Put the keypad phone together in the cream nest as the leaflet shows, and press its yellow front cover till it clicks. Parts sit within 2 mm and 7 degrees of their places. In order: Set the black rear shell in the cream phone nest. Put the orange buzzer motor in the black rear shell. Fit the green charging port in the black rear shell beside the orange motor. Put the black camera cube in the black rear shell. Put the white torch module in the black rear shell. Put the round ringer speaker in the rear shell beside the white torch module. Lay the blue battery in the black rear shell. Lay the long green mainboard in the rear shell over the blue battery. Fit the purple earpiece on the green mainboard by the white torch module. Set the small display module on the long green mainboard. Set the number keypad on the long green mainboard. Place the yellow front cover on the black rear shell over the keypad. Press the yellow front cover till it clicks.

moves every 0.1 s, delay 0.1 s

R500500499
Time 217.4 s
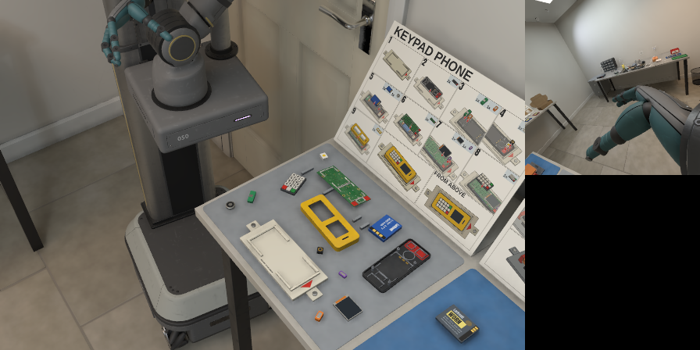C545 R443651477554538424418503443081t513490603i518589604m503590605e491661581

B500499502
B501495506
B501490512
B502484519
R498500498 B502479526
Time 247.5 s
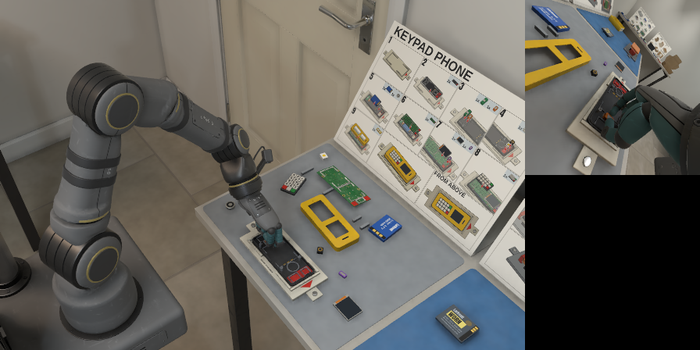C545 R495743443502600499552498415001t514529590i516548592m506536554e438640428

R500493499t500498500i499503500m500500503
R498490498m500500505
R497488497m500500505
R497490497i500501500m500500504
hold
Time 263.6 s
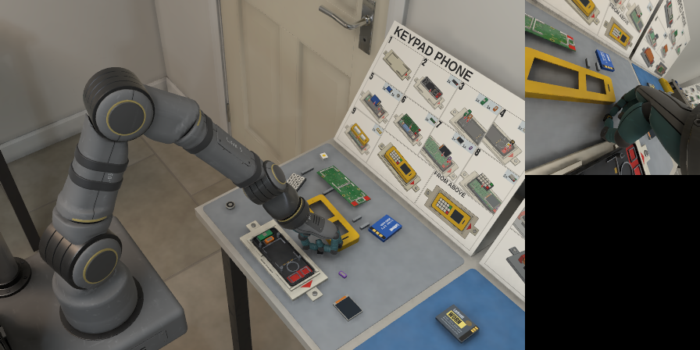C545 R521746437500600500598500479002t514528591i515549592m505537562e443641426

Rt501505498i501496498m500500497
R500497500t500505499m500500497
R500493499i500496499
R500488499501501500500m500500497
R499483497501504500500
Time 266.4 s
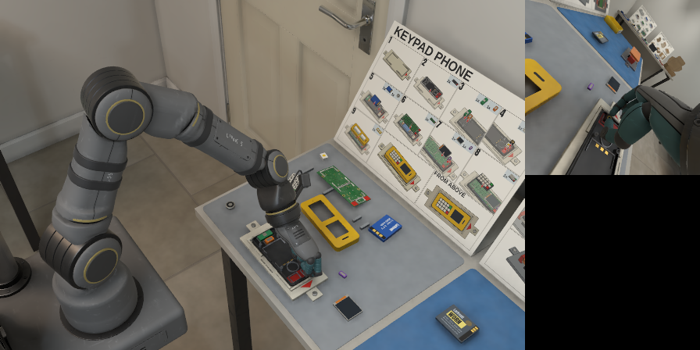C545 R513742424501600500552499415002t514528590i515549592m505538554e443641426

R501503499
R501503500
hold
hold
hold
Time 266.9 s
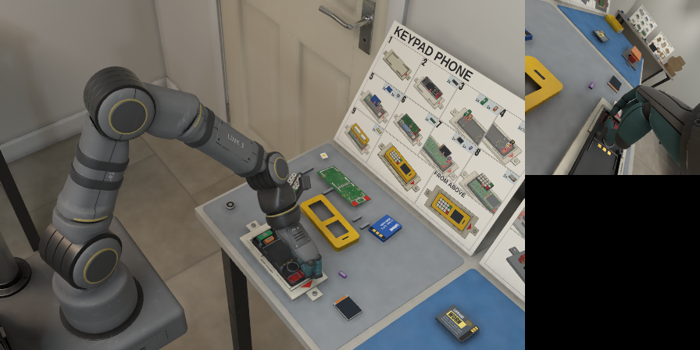C545 R513743424502600500552499415002t514528590i515549592m505538554e443642427

hold
R500500500t501503499i501497499
R500499500t500501500i500499500
Rt500499500i500501500
R500498500t500498500i500502500
R501496500t500497500i500503500
R500493499i499504500m500499503
R499490498t500499500m500499505
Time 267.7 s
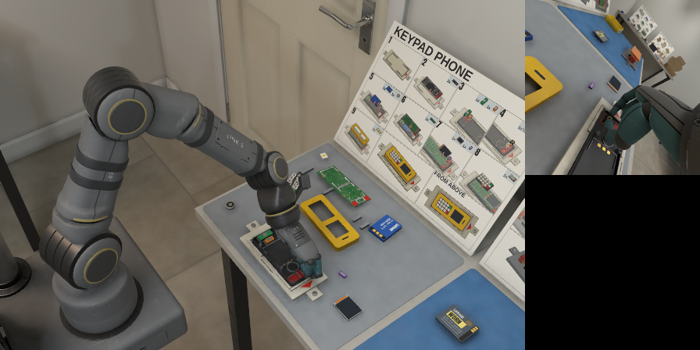C545 R513743424502600500552499415006t514526591i515551592m505538554e443641426

R497488497m500499506
R497490497m500500505
hold
hold
hold
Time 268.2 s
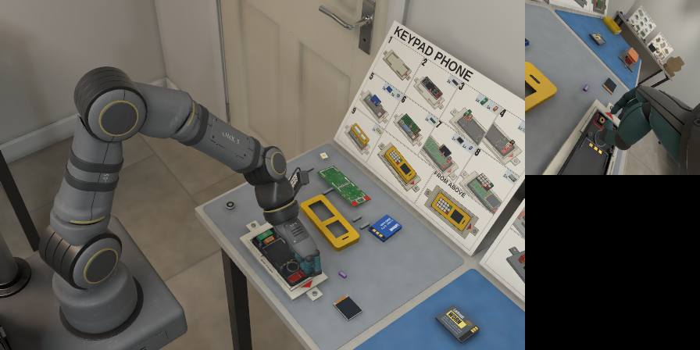C545 R512739423502600500552499415007t514525591i515553592m506537561e441640424

R500500500m500500501
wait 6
R503493511500495500500t500499500i500501500
R506487524500488500500
R510485547500477500500
R514488565500468501500
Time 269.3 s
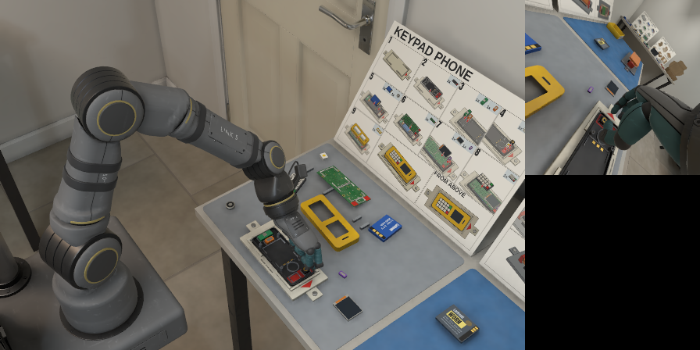C545 R513736429502600500561499421008t514525591i515554592m506537562e439639424

R516493579500461501500
R518497585500458501500
R518498587500456500500
R518499587500456500500
R518500587500456500500
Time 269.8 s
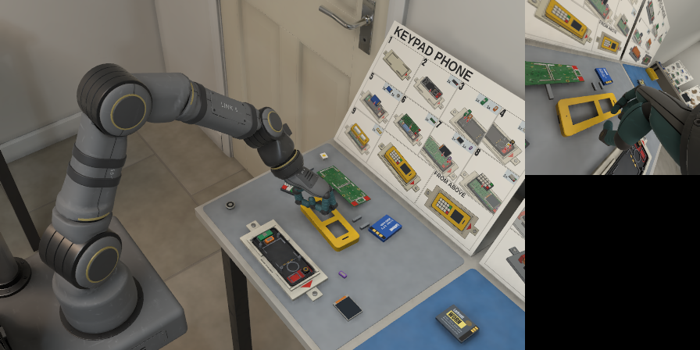C545 R520734462500600500594500465008t514525591i515554592m506537562e442643430

R519502587501456500500e525520516
R519509587501456500500e531526517
R518515583501458500500e536532516
R515518569501465500500
R512516551501474500500
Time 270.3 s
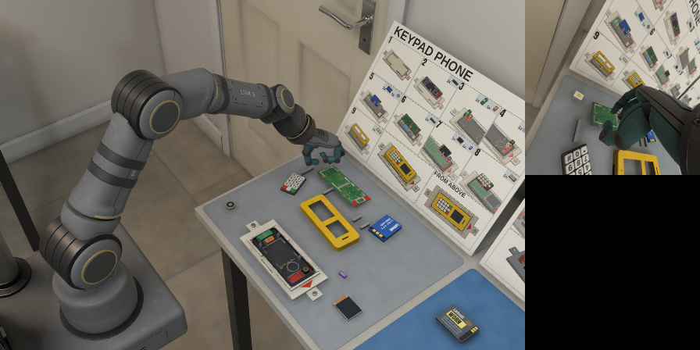C545 R526738495500600499598501521008t514525591i515554592m506537562e454653437

R508510530501484500500
hold
hold
hold
hold
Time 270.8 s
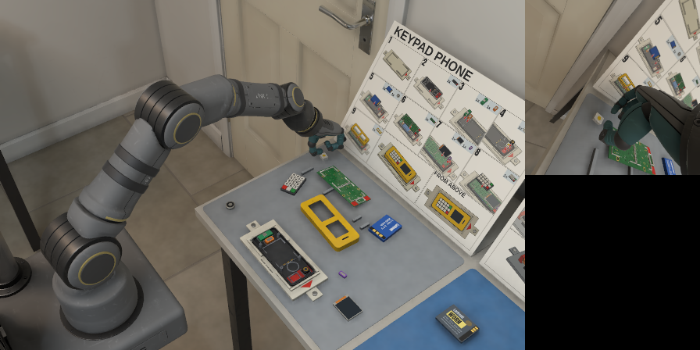C545 R528741502500600500594500534008t514525591i515554592m506537562e458658439

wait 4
R499506503500499500500
R498511505500498500500
R498513505
R499511504
R499508502
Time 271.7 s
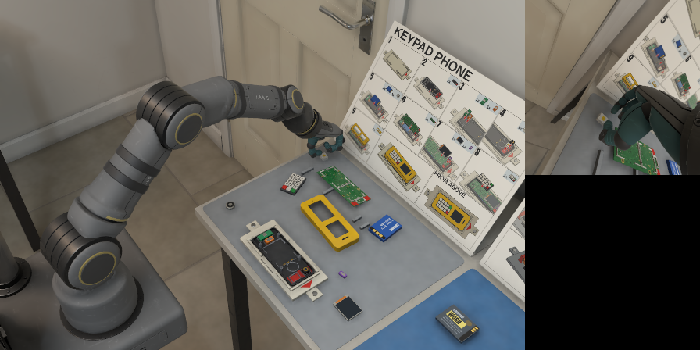C545 R528744504500600500593501536008t514525591i515554592m506537562e459659440

R500506500
hold
hold
hold
R500500500
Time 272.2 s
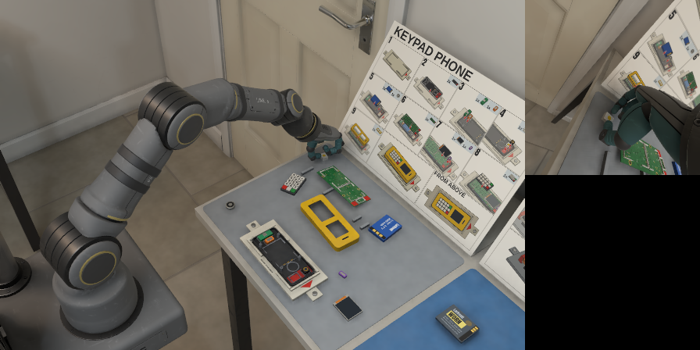C545 R528746504500600500593500536008t514525591i515554592m506537562e459660441

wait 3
Rt500503500i500496500
Rt501505500i501494500
hold
Rt500503500i501494500
Rt500498500i500498499
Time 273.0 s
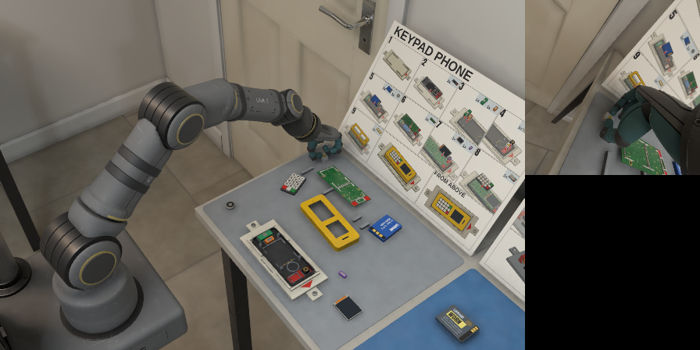C545 R528746504500600500593500536003t515528591i515550593m506537562e459660441

Rt500500498i500496497m500500498
Rt500502498m500500497
R500497499t501505498i501496498
R500493499m500500497
R500487497501501500500
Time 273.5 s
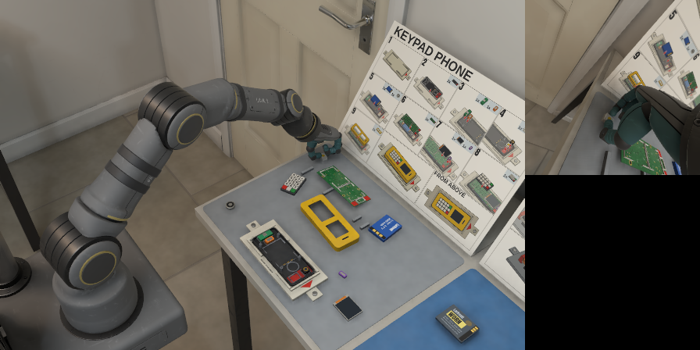C545 R527745504500600500593500536003t515527591i515548591m506537560e459660441

R499482494501502500500t500505498m500500497
R498477486500506500500
R495475475500512500500
R489477454500522500500m500500498
R484482433500532500500
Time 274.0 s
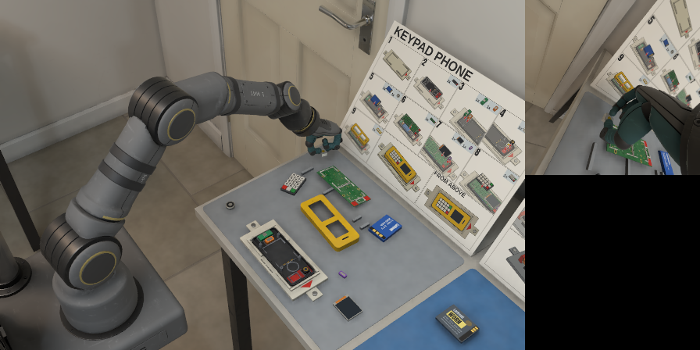C545 R526737497500600500597500525003t515527591i516548592m506537556e454653437

R480489417501539500500
R479494409501542500500
R478498407501544500500
R478499406500544500500
R478500406500545500500
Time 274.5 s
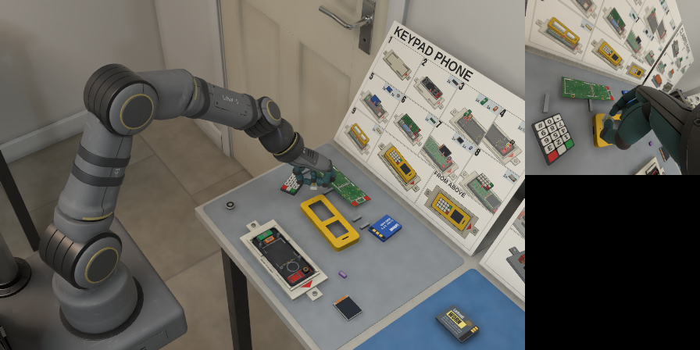C545 R518734464501600502596500471003t515527591i516548592m506537555e441642429

R478501406500545500500
R478506407500544500500
R478511411500542500500
R481514425500536500500
R486514444500527500500
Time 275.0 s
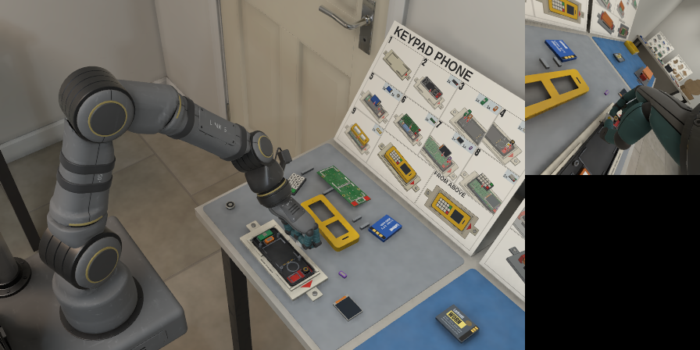C545 R510737429502600503565500424003t515527591i516548592m506537555e437638421

R491510466499517500500
hold
hold
hold
R501500499
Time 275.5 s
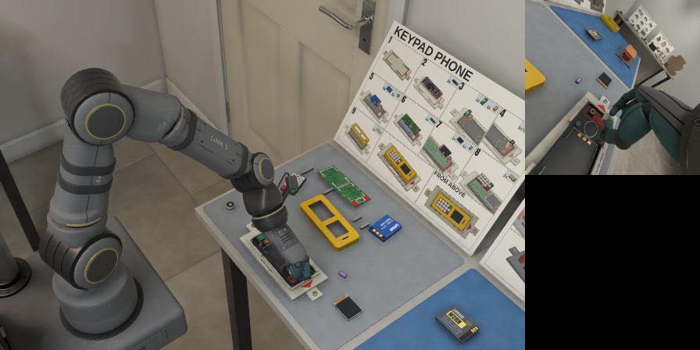C545 R507739420503600501553500415003t515527591i516548592m506537555e437638421

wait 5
R501504500
R501508500499500501500
R501510500
R501508501
R501506500
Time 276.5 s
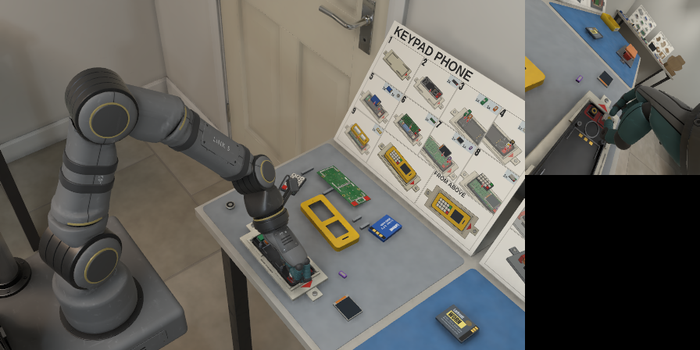C545 R507742420502600501553499415003t515527591i516548592m506537555e439639422

R501504500
R501503500
R500503500
hold
hold
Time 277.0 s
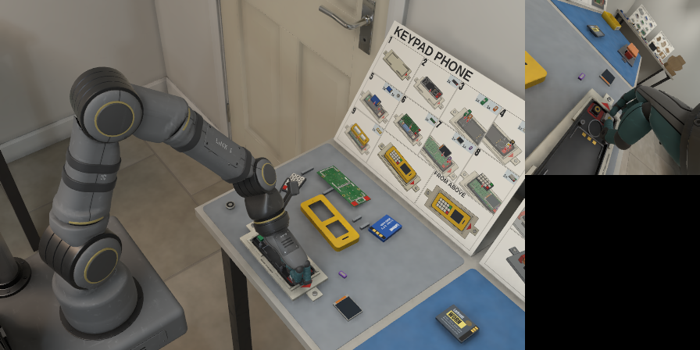C545 R507743420502600501553499415003t514527591i516548592m506537555e440639423

hold
Rt501505498i500496499m500501499
hold
Rt501503498i500498499
R501500500t500501500i500499500m500499501
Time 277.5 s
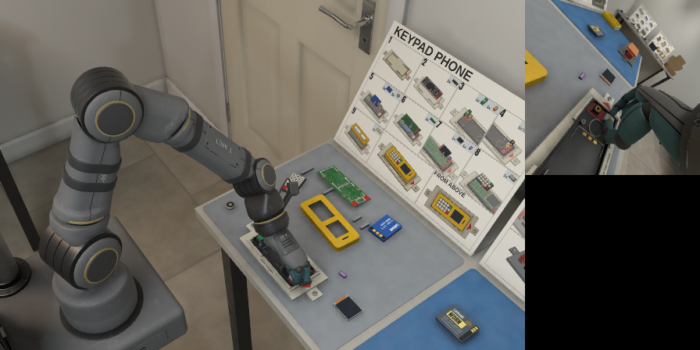C545 R507743420502600501553499415003t515527591i515548592m506538554e440639423

R501499500t500499500i500501500
Rt500498500i500502500
R501497499t500497500i500503500
R500495499t499494500i499507499m500500502
R500491500500501500500i499508499m500500505
R499487502t500497500m500500505
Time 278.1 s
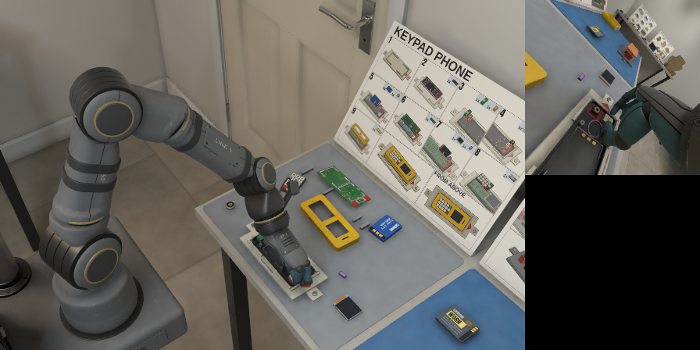C545 R508742420502600501553499415010t514523590i515554592m506537556e440639423

R497482505500502501500m500500504
R493480511499504502500m500500503
R487481520498508503500
R477487536496513505500
R467493550495519507500
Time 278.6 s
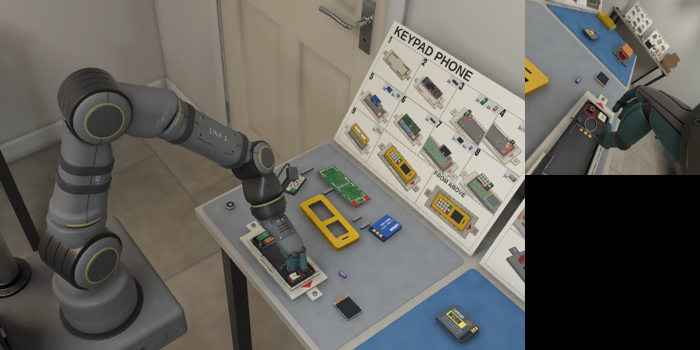C545 R504735426500600499546499411014t514521590i514558591m506536562e436638421

R460497560495522509500
R456500564495524510500
R455501566496525510500
R455504566496525511500e514522535
R455511565497524511500
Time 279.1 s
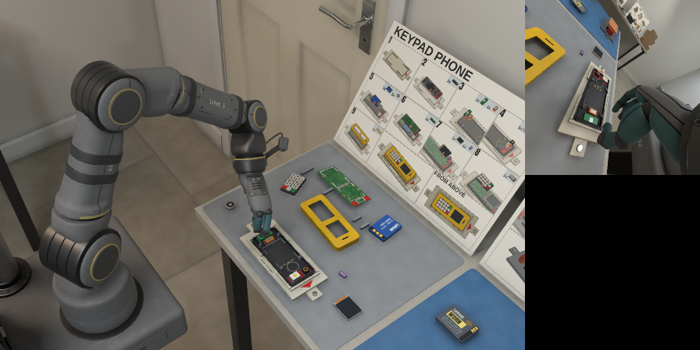C545 R487735450487599494516497401014t514521590i514558591m506536562e439644434

R458517560498523511500
R466518549499519509500
R476515535500514507500
R486510520
R494505509500504502500
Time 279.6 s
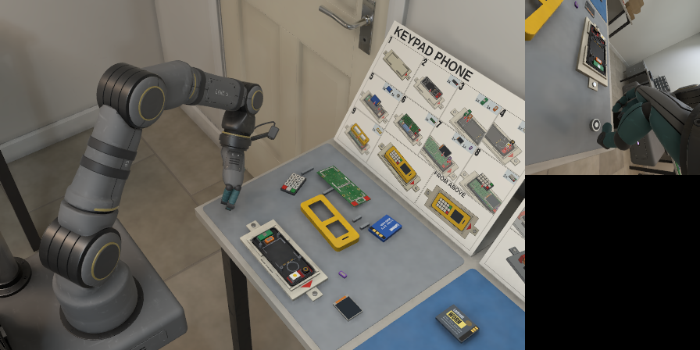C545 R474740468475597497493495400014t514521590i514558591m506536562e444653445

hold
hold
hold
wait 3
R503507500
R506513499
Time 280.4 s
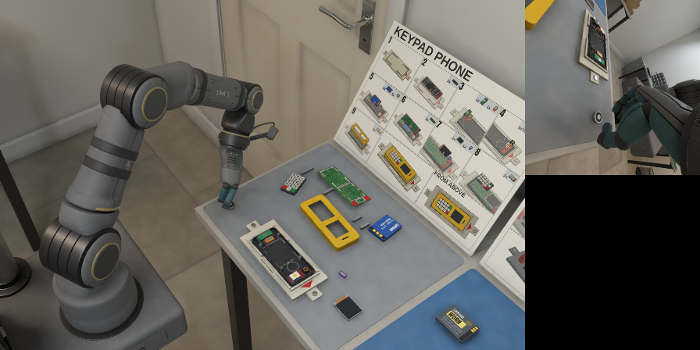C545 R473741469474597497492495400014t514521590i514558591m506536562e444653446

R506515499
R505512499
R503509499
R502507499
hold
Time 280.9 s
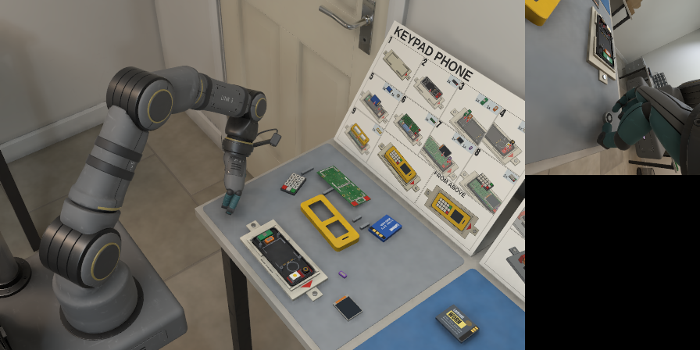C545 R475746469474597497492495400014t514521590i514558591m506536562e446656447

hold
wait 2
Rt500505500i500495500
hold
hold
Ri500495500
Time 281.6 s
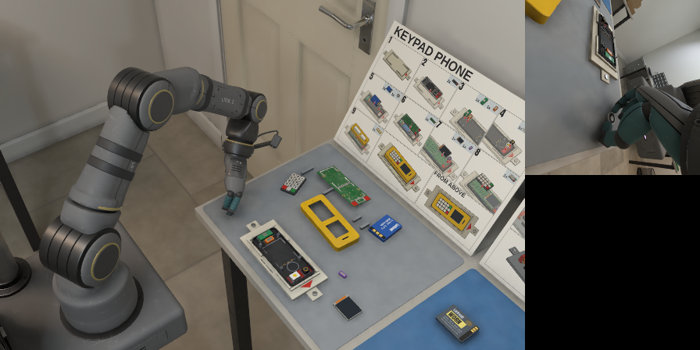C545 R475747469474597497492495400009t514524591i515555591m506536562e446656448

Rt500499499i500499499
Rt500501498i501497498m500500498
R500498500m500500497
R500495500t500503499i500497499
R501490499501501500500m500500497
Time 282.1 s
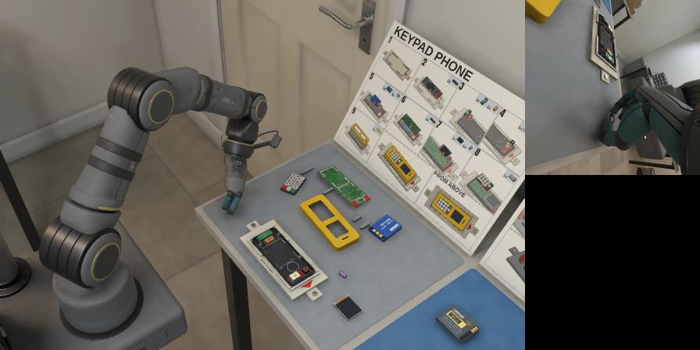C545 R475746469474597497492495400008t514525590i515553591m506536560e446656448

R502485497501502500500t500501500i500498500
R506480492500505500500m500500498
R510476486500508500500
R521475473500516500500t500502499i500497499
R533478455501526500500
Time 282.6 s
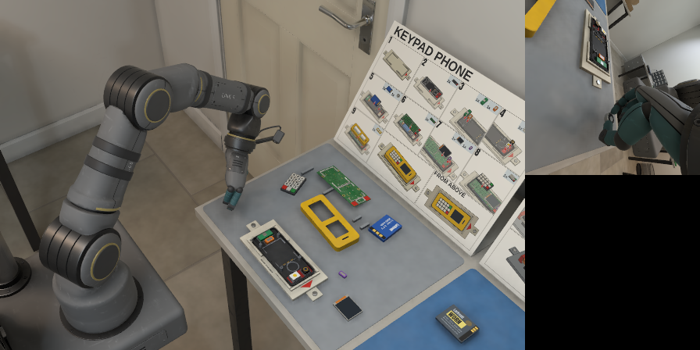C545 R477740467474597499486495401008t514524590i515553592m506536557e446653444

R544483440501534499500
R550490431501539499500
R551499429501541499500
R551508429500541499500
R546513436500537498500
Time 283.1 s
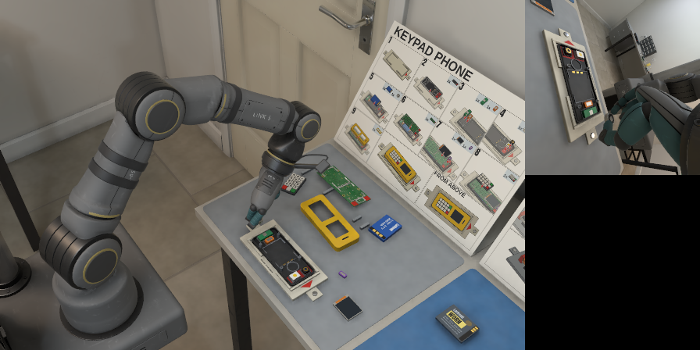C545 R494735444478597512442497418008t514524590i515553592m506536557e456652434

R536515448500529499500t501503499
R524512465500520499500i501496499
R513507481m500501499
R506503492t500504499i501496498m500501498
hold
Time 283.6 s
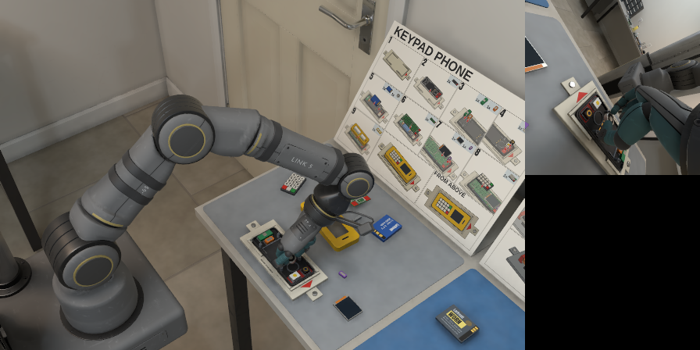C545 R506740428484597519419498441008t515524590i515552592m506537557e464657429

Rt500503499i500497499
Rm500500501
hold
hold
hold
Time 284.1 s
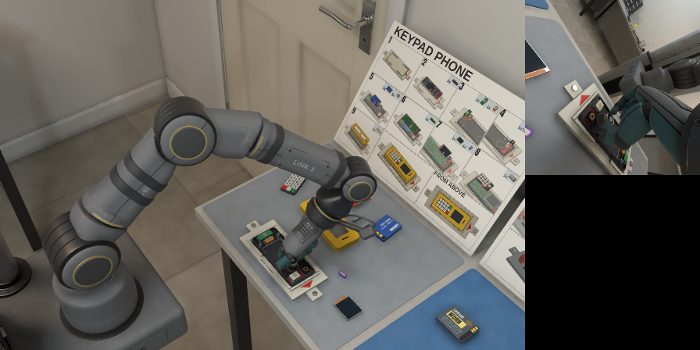C545 R506740427484597519419498442008t515524591i515552592m506537556e465658429

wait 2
R500504500498501502500
R501508500496501504500
R501510500495500505500
R501508500497500503500
R500506500
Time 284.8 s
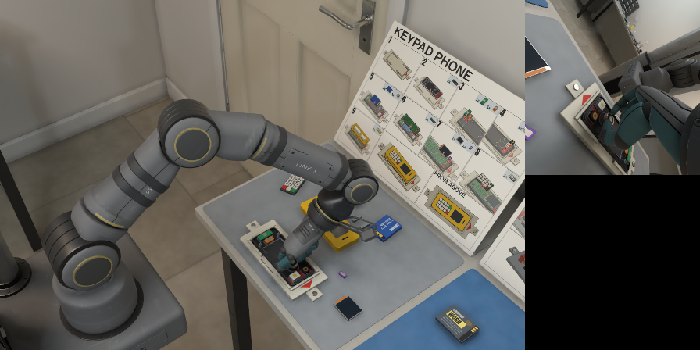C545 R506742427481597515419493442008t515524591i515552592m506537556e467661430

R500504500
R500503500
R500502500
R500502500
hold
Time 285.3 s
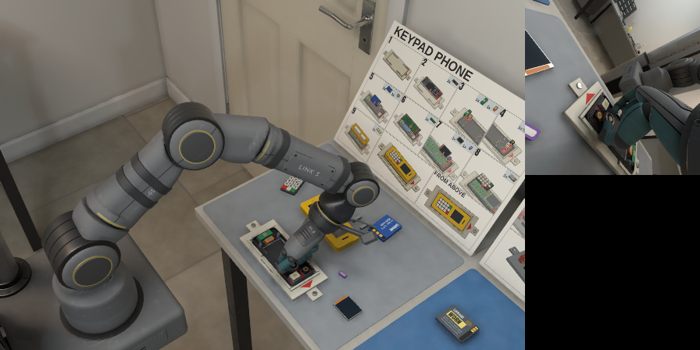C545 R506743427480597515418492443008t515524590i515552592m506537556e467662431

hold
Ri501496498
Rt500502500i501498499
R500501500t500501500i500499500
R500500500t500499500i500501500
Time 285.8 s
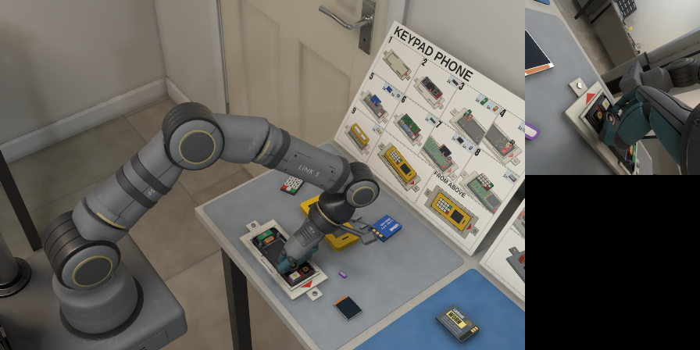C545 R506744427480597515418492443008t515524591i515552591m506537556e467662431

R500499500t500498500i499502500
R500497500t500497500i500503500
R500495500
R500492501i500503500m500500501
R499488502t500501500m500499503
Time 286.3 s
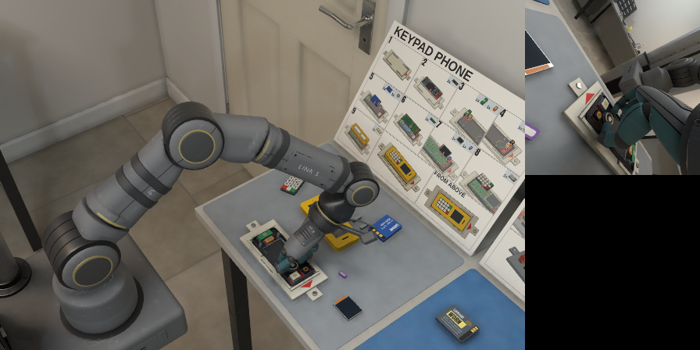C545 R506743427480597515418492443012t515522591i515555592m506537556e467661431

R498487503m500499504
R498490503m500500504
hold
Ri500499500m500500502
hold
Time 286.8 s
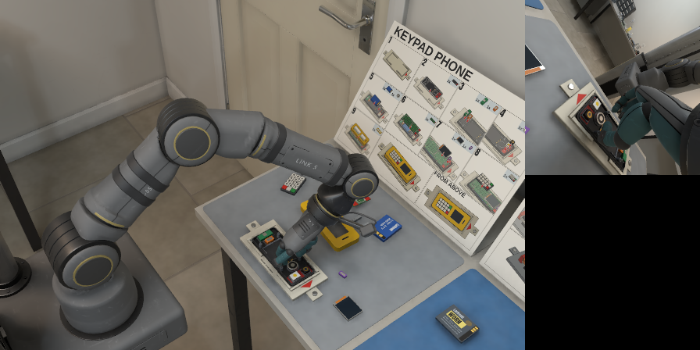C545 R506739428480597515418492443012t515523591i515557592m506537562e466659431

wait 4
R507493503499493500500t499494500i499506500
R515487507499485498500t498489501i498511500
R529485515498472496500t497489501i498511500
R540488520498460494500t498493500
R548493525498452493500
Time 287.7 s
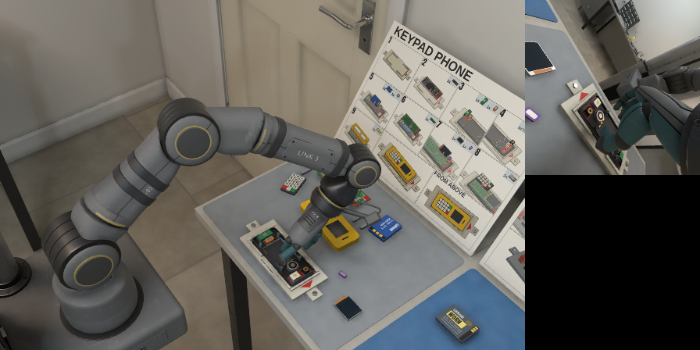C545 R509736430480597511427493433025t513514591i513565592m506537562e466661432

R551496526498448492500
R552498527499447492500t501499500
R553499527501446492500
R553500526502446492500
R553502526503446492500
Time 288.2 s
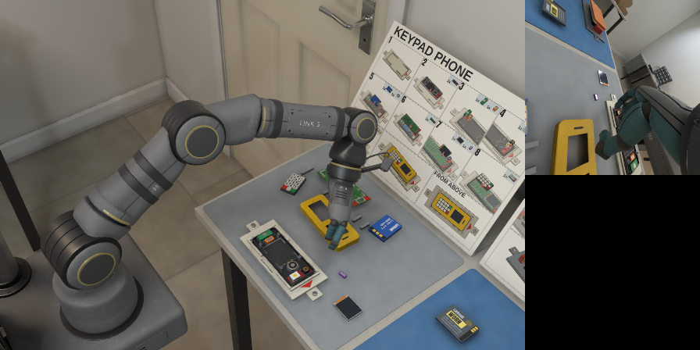C545 R531735440488599497492496400030t513510591i513568592m506537562e466668440

R553508525504447492500
R551514524505449493500
R543517520505457495500
R532515515504467496500
R520510509503479497500
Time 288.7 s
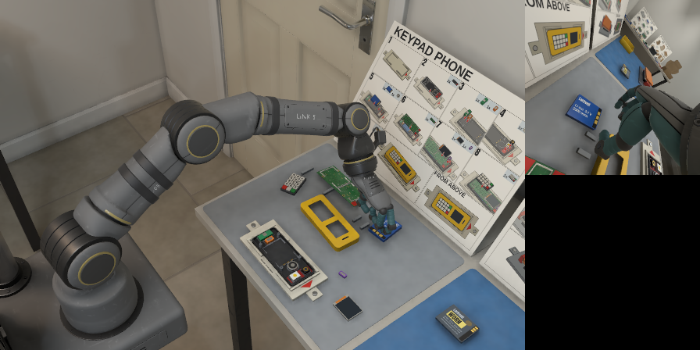C545 R551739450498600498555500416030t513510591i513568592m506537562e467668440

hold
R504502501
hold
hold
hold
